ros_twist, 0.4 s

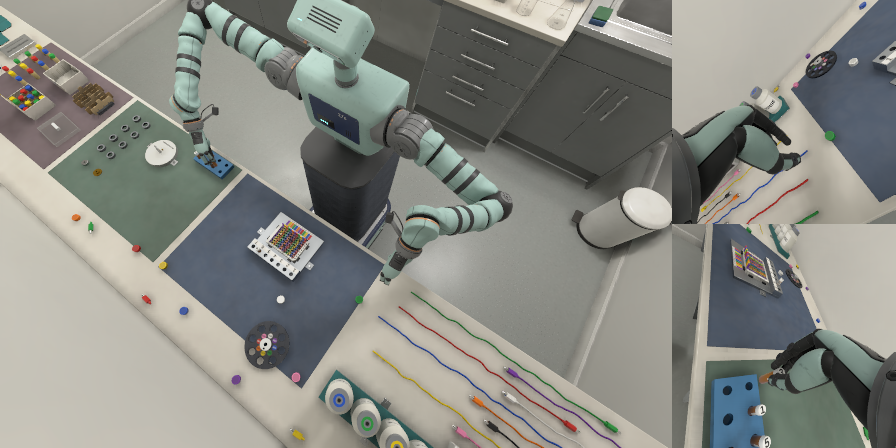R 395 -345 106, 0 0 -100, 70 71 0, 6, tips 13 29 105, 20 46 106, 5 49 106. L 403 398 191, 0 0 -100, -100 -9 0, 7, tips 13 -25 104, 13 -53 106, 6 -37 62. Base. Camera 629 411 1012, -30 -24 -92, -59 81 -2

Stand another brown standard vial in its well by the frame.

right_twist: {linear: {x: 0.035, y: 0.110, z: 0.044}, angular: {x: 0.00, y: 0.01, z: -0.23}}
right_gripper: {position: 0.000}
right_thumb: {thumb_x: 0.000, thumb_y: 0.000, thumb_z: 0.000}
right_index: {index_x: 0.000, index_y: 0.000, index_z: 0.000}
right_middle: {middle_x: 0.000, middle_y: 0.000, middle_z: 0.000}
left_twist: {linear: {x: 0.000, y: 0.000, z: 0.000}, angular: {x: 0.00, y: 0.00, z: 0.00}}
left_gripper: {position: 0.007}
left_thumb: {thumb_x: 0.000, thumb_y: 0.000, thumb_z: 0.000}
left_index: {index_x: 0.000, index_y: 0.000, index_z: 0.000}
left_middle: {middle_x: 0.000, middle_y: 0.000, middle_z: 0.000}
cmd_vel: {linear: {x: 0.000, y: 0.000}, angular: {z: 0.000}}
